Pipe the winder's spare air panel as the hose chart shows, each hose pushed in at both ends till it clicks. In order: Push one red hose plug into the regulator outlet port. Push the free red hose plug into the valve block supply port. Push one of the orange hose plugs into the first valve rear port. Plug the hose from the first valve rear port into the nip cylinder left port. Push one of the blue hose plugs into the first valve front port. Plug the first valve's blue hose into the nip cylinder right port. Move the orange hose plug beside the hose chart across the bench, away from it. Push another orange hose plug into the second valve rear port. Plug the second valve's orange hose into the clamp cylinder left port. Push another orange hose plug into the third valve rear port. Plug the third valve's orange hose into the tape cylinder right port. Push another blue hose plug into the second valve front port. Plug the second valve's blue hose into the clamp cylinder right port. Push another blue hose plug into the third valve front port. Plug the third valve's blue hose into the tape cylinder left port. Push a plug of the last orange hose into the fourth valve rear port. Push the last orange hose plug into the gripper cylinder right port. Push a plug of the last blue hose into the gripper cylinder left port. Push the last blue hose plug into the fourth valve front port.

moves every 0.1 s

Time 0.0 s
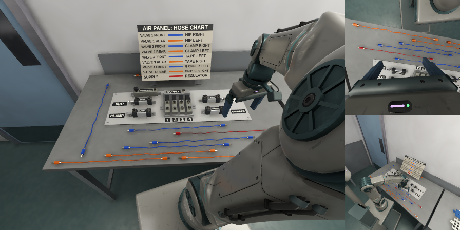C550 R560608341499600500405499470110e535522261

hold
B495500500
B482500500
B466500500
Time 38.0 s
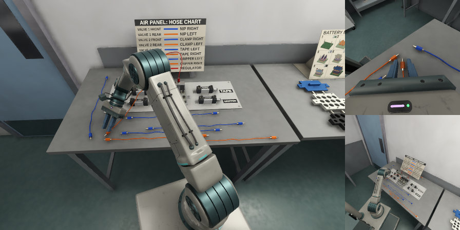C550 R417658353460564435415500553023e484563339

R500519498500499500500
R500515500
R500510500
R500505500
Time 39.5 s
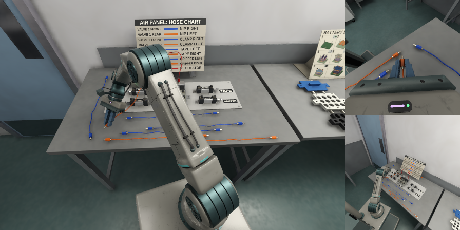C550 R420649357467573441413500549013e485557334

R515442524525489487500
R516445529528488487500
R516450532529488488500
R517457536530488489500
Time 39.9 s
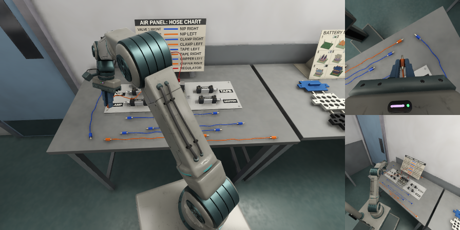C550 R427627368488594469406500534013e485545321

R517462538531488490500
R517470542531488492500
R516478547531488493500
R515491553531488494500
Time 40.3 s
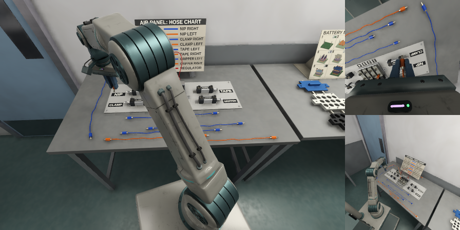C550 R433615385501599510402499519013e486539311

R513503556532487495500
R511519558532488497500
R509531557531488498500
R506539551525490499500
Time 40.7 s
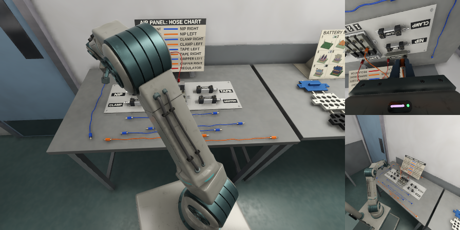C550 R438620408501586551400500503013e484539310

R504541544519492500500
R503540535511495500500
R502537526
R501531518
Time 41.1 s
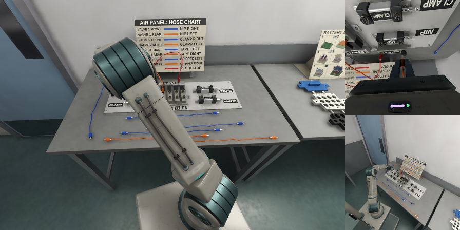C550 R439636423497575566400500495013e475548315

R501526511
R501515505
hold
hold
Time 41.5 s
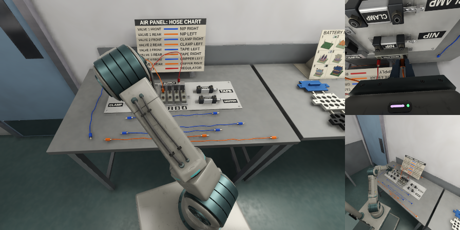C550 R440643426497575566400500495013e473552319

hold
hold
R500506500
R500512499
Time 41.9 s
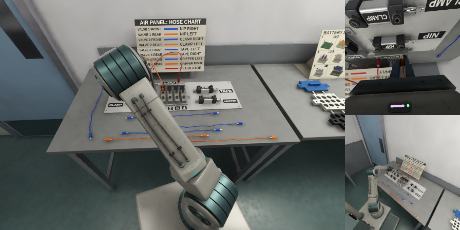C550 R440643426497575566400500495013e472553319

R500515499
R501512500
R501511500
R501511500
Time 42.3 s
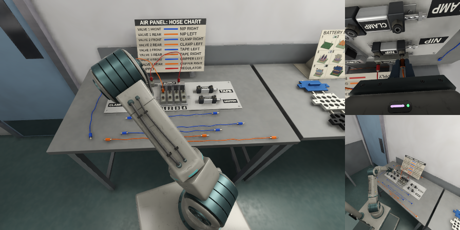C550 R440649425497575566400500496013e470555320

R500509500
hold
hold
hold
R499508500
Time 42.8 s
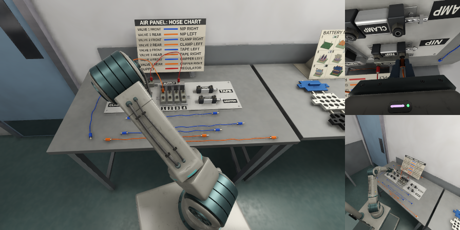C550 R440650425497575566400500496013e469556320

R499513500
R499517500
R499520500
R499517500
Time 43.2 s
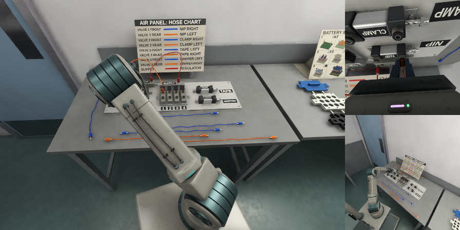C550 R440652426497574567400500496013e466558320

R499516500
hold
hold
R499507500
R500500500
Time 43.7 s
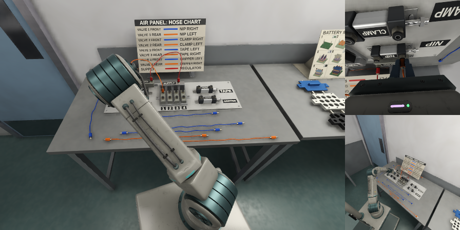C550 R440652425497574567400500496013e467558319

R500498500
hold
hold
R499498500500500500511
